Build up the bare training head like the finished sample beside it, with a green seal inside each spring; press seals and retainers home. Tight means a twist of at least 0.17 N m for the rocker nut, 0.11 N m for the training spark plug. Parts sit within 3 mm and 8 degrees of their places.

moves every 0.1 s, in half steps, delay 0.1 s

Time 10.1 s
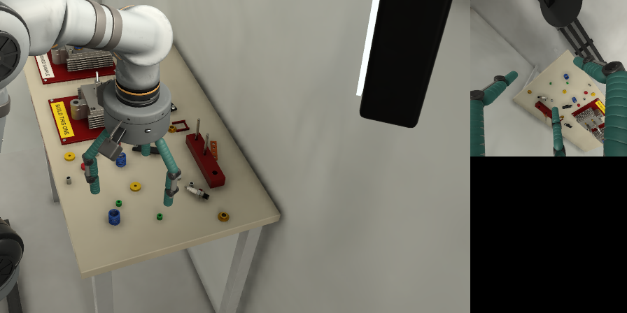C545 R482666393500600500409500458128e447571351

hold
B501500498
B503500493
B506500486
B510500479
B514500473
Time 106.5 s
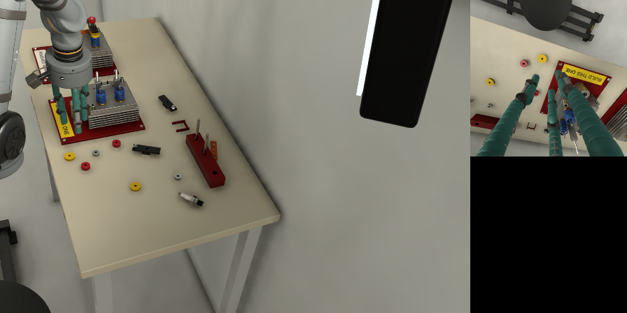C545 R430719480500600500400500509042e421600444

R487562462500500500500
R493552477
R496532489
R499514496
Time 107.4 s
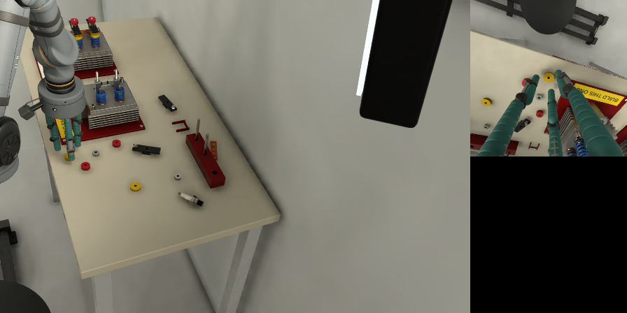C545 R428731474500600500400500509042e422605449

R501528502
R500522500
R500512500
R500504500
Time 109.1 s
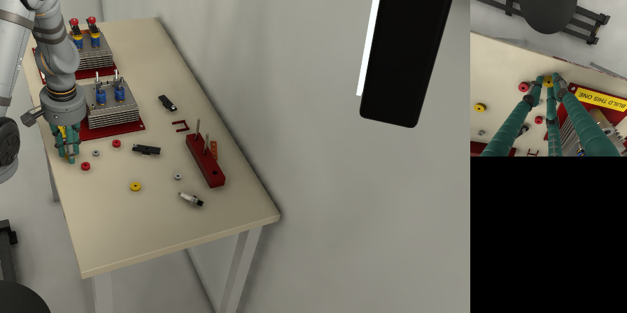C545 R428736474500600500400500509024e423608452

R501458504
R508438514
R518426529
R529422551
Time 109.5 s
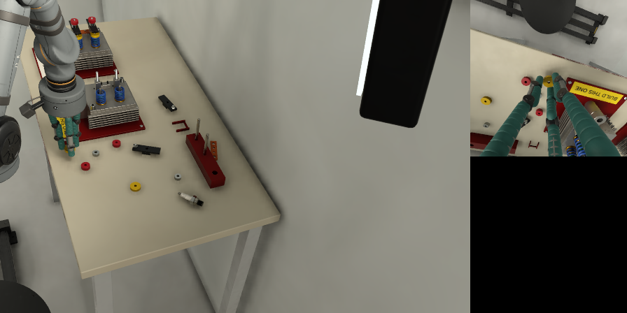C545 R430726476500600500400500509024e422601445

R538426569
R545436581
R550446588
R554458592
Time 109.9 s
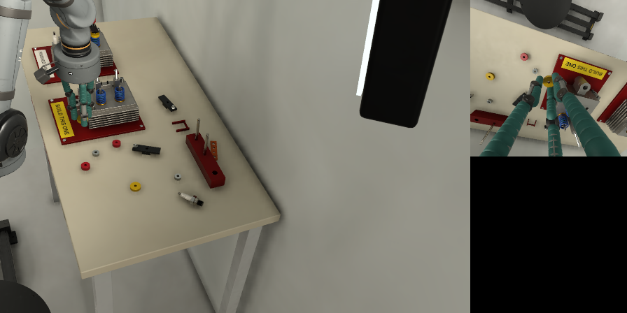C545 R438711491499600500400499509024e425600449

R555466594
R551476590
R545484581
R537496565
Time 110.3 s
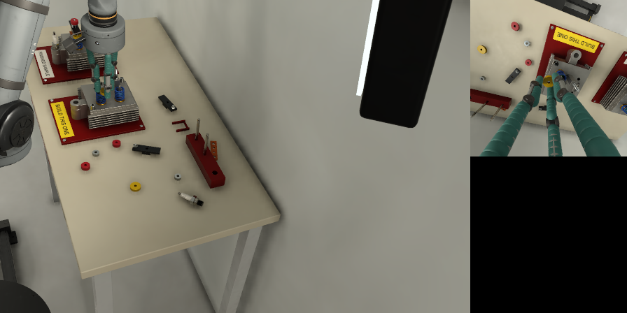C545 R449704510499600499400499509025e430605463

R527504545
R516508524e510518520
R506508509e506514504
R500506500
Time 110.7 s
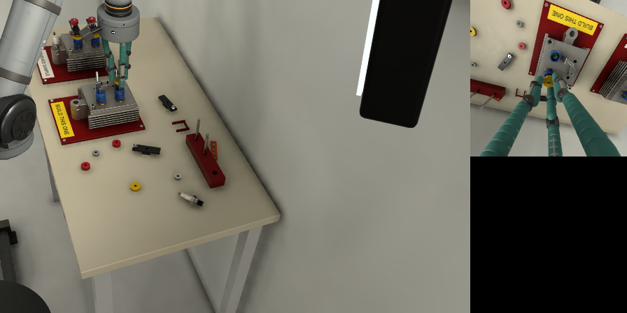C545 R454705518500600499400500509025e432609468

hold
hold
hold
hold
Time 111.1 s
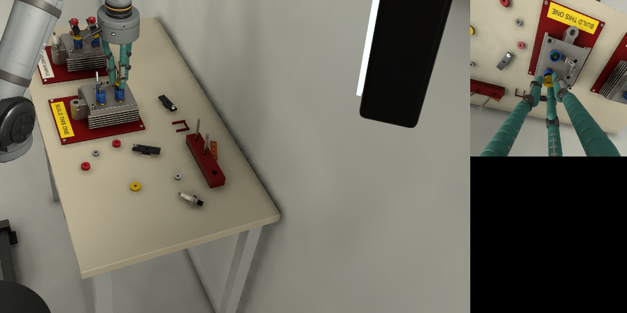C545 R454705518500600500400500509025e433609468

R499502498
R499506496
R499510496
R500512500
R500512500
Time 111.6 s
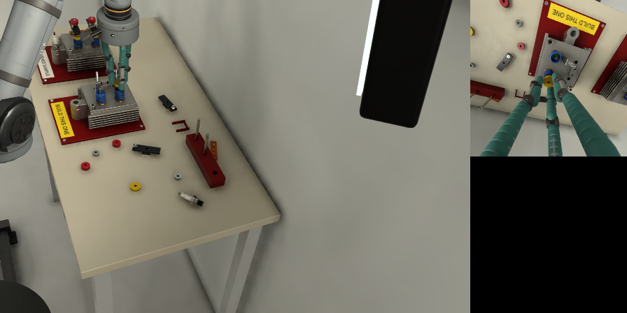C545 R454707517500600500400500509025e433610468

R500512500
R500510500
R500510500
R500512500
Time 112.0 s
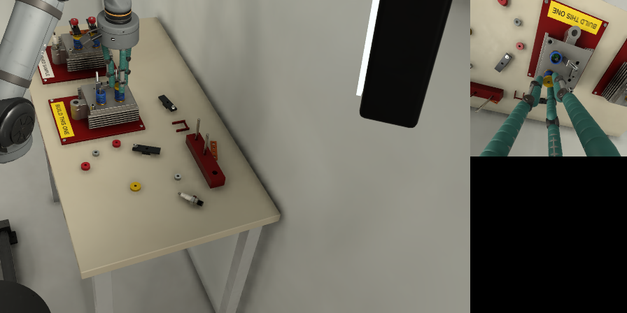C545 R454709517500600500400500509025e433611468

R500512500
R500516500
R500522500498500501500
R500526500
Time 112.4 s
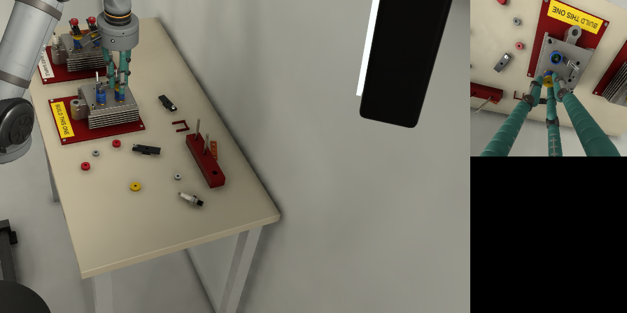C545 R454710517500600501400500509025e433611468

R500528500
R499532498
R499534498
R504504505500500500500
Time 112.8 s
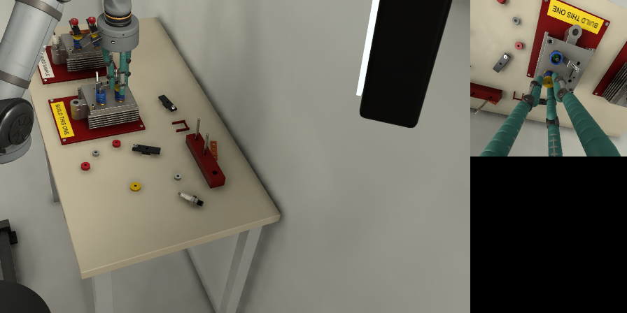C545 R454711517500600501400500509025e433611469

hold
hold
hold
hold
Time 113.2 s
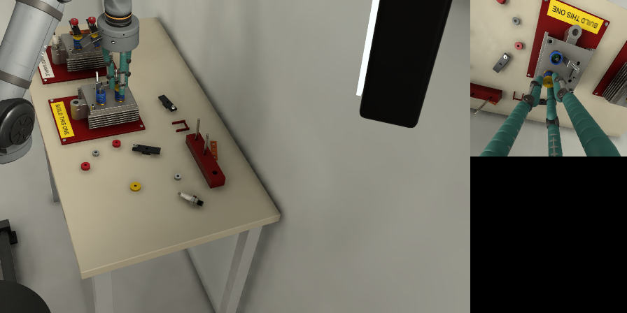C545 R454711517500600501400500509025e433611469

hold
R501502502500500500500
hold
hold
hold
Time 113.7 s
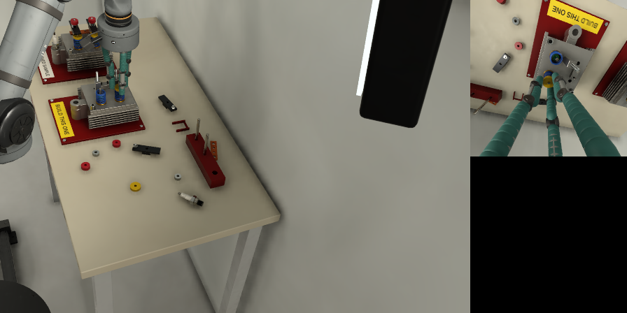C545 R454711517500600501400500509024e433611468

hold
R500500500
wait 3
R500500500500500500510
hold
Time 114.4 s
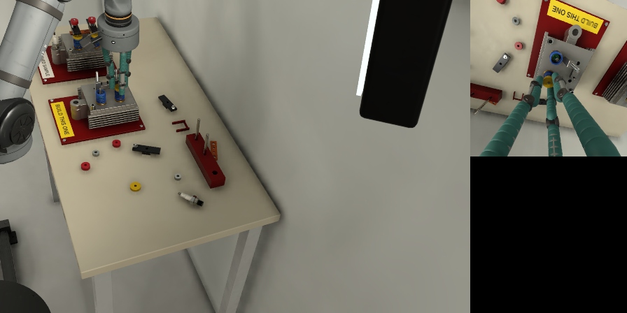C545 R454711517500600501400500509024e433611468

hold
hold
R502498499
R504484494
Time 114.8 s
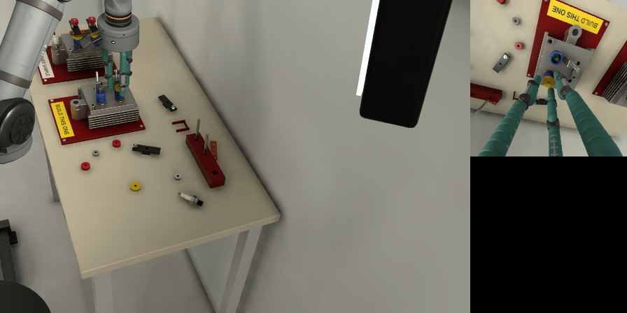C545 R454711517500600501400500509035e433611468

R508474482
R515478457
R523488433500500500507
R528498413
